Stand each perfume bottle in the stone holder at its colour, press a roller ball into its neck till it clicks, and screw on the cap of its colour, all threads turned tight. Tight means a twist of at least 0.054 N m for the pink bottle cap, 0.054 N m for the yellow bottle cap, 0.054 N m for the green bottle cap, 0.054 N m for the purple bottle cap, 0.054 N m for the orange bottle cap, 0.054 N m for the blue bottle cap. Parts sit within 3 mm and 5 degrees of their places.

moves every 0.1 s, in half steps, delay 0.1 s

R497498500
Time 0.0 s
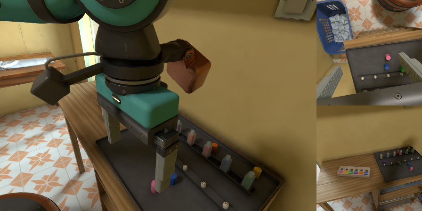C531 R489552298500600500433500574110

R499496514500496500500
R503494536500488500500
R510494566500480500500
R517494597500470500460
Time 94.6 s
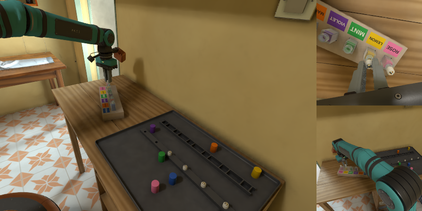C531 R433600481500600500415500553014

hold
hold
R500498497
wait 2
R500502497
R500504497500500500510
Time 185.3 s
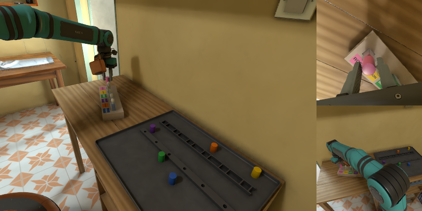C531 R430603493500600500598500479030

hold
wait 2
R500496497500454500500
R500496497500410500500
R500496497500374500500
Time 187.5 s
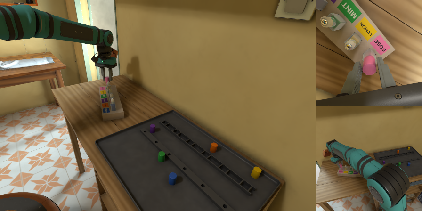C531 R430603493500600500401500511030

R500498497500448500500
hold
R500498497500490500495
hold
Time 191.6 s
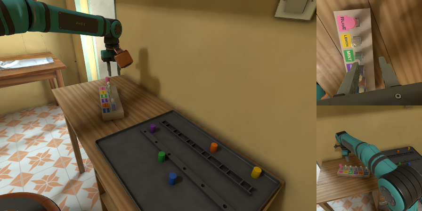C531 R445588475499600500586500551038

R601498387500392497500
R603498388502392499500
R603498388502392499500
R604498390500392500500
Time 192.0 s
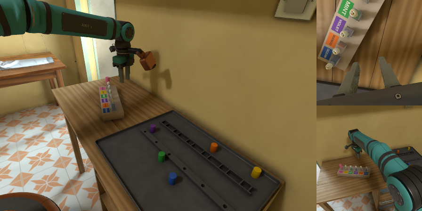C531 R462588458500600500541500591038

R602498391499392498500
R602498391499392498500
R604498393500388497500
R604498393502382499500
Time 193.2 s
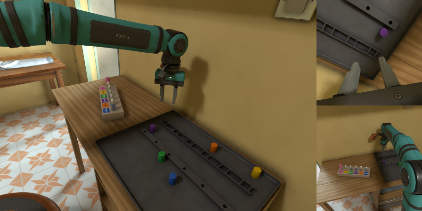C531 R513588408500600500401500514038

R607498400500452500500
R607496400499458498500
R608498402499462498500
R608498402499464498500
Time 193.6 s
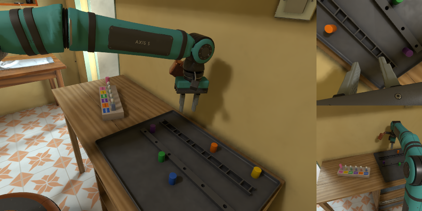C531 R531588392500600500401500487038

R608500402499464498500
R610502401499464498500
R608504402499464498500
R610508403500464500500
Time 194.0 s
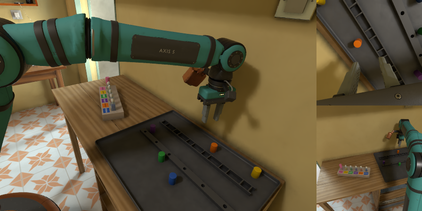C531 R549589376500600500406500467038

R609514406500464500500
R609522406499466498500
R606534409499470498500
R603548414499476498500
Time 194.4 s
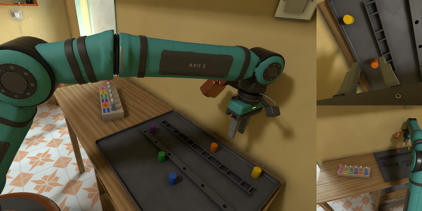C531 R567592361500600501414500449038

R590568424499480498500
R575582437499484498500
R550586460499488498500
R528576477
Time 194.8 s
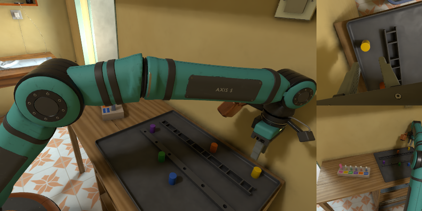C531 R582603350500600500420500440038

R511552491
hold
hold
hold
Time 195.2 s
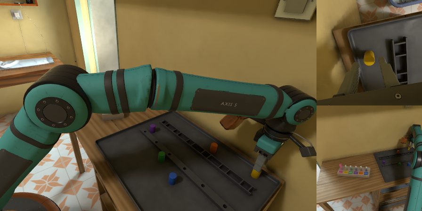C531 R585611348500600500422500438038

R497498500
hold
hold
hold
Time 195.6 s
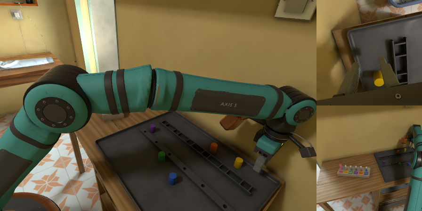C531 R585612348500600500421500438038

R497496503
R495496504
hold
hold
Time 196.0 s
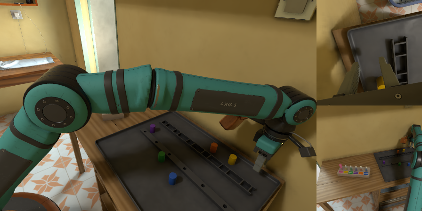C531 R585612348500600500421500438038

hold
R497496500
hold
R493490503500492500500
R486478511500480500500
R469474525500462500500
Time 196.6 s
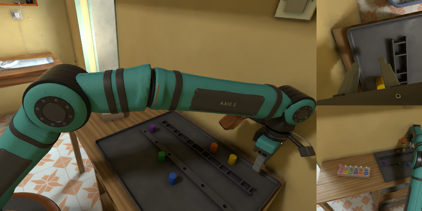C531 R584611348500600500423500437038

R452476542500442500500
R437484556500430500500
R430492562500422500500
R436502557500426500500
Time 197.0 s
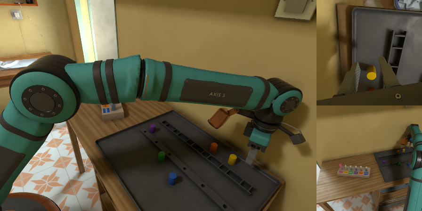C531 R577608355500600500446500416038

R450516543500436500500
R469520525500454500500
R483516514
hold
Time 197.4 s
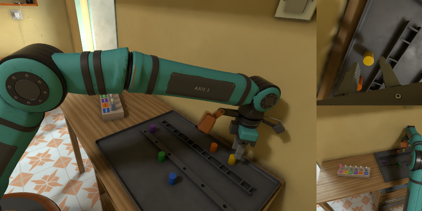C531 R570611361500600500477500403038

hold
hold
hold
R500516500
R500536500
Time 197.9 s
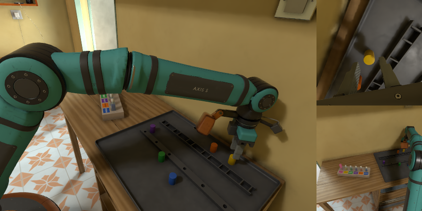C531 R569612362500600500480500402038

R500544500
R497538500
R497520500
hold
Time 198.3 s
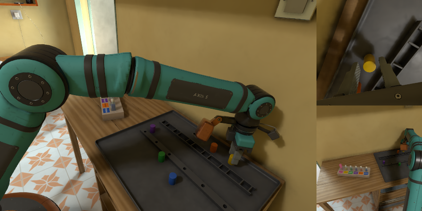C531 R570618362500600500479500402038

hold
R497498500500500500482
hold
hold
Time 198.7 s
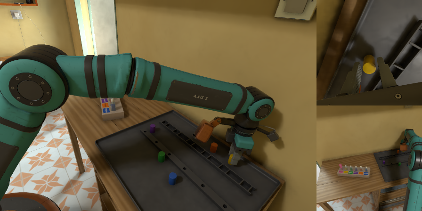C531 R569619362500600500479500402023

hold
hold
R497498500500500500495
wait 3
R496474501500496500500
R493448503500492500500
R483416514500486500500
R469398528500482500500
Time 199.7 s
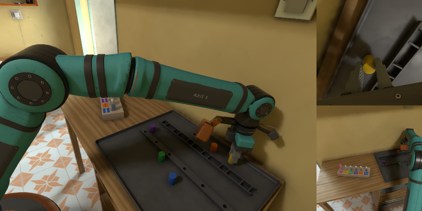C531 R569617362500600500481500402023

R445398547500478500500
R426406565500478500500
R409422579500478500500
R401438588500478500500
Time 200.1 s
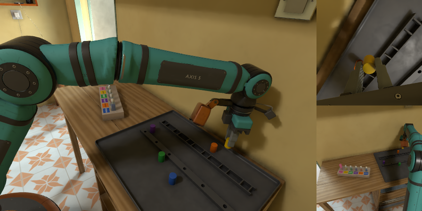C531 R562602368500600500492500400023

R395454590500478500500
R392464593500478500500
R389472595500478500500
R390480597500478500500
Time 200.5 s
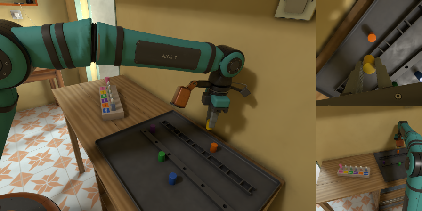C531 R547593382500600500504500400023

R389484598500476500500
R390490597501476502500
R388492596501476502500
R389494595501478502500
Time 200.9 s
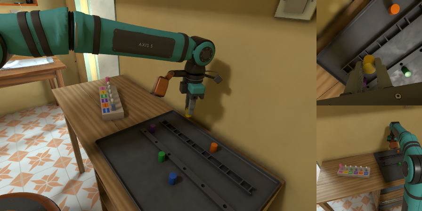C531 R529591397500600500517499401023

R388496596500478500500
R389496598500478500500
R389498598500478500500
R390498597501478502500
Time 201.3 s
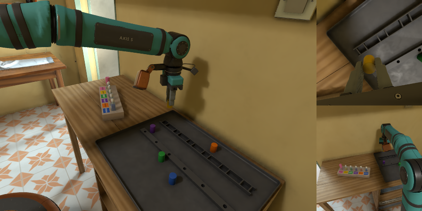C531 R511591413500600499529499404023

R389498595501478502500
R389496595501478502500
R388496596501476502500
R390498597501476502500
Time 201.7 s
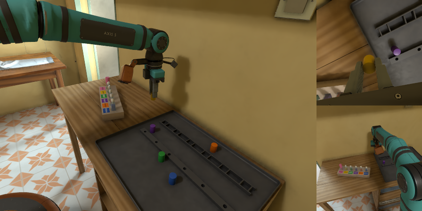C531 R494591428500600500540499409023

R390496597500476500500
R390498597500478500500
R390498597500478500500
R390498597501478502500
